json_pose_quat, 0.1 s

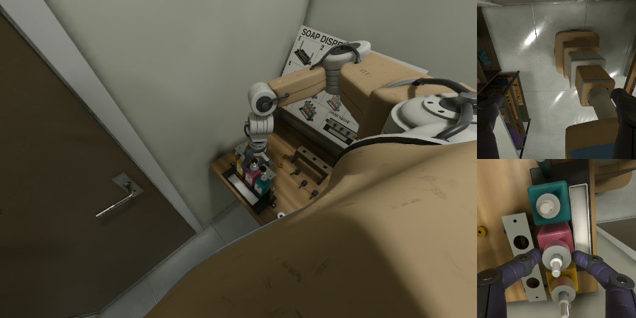R 314 -334 994, 0 0 -100, 20 98 0, 34, tips 0 -25 146, 0 25 146. L 332 230 1364, -18 0 -98, 0 -100 0, 126, tips 0 75 146, 0 -74 147. Base. Head -40 55. Camera 71 -48 1581, 44 -37 -82, -64 -77 0
{"right": {"position": [0.314, -0.334, 0.994], "rotation": [0.002, -0.099, -0.995, -0.001], "gripper": 0.034, "thumb": [0.000, -0.025, 0.146], "index": [0.000, 0.025, 0.146]}, "left": {"position": [0.332, 0.230, 1.364], "rotation": [0.000, -0.996, -0.001, 0.091], "gripper": 0.126, "thumb": [0.000, 0.075, 0.146], "index": [0.000, -0.074, 0.147]}, "base": [0.000, 0.000, 0.000], "head": [-0.697, 0.959]}

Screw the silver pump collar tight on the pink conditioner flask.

{"right": {"position": [0.314, -0.334, 0.995], "rotation": [0.002, 0.162, -0.987, -0.001], "gripper": 0.035, "thumb": [0.000, -0.026, 0.146], "index": [0.000, 0.026, 0.146]}, "left": {"rotation": [0.000, -0.996, 0.000, 0.091]}}
